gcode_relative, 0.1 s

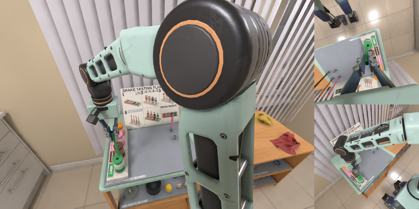R 408 239 276, 0 0 -100, 1 100 0, 10. Base. Camera 7 121 699, 81 -14 -57, -17 -99 0

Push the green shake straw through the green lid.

G91 G1 X-0.2 Y1.1 Z-0.8 A0.0 B0.0 C0.0 S0.0
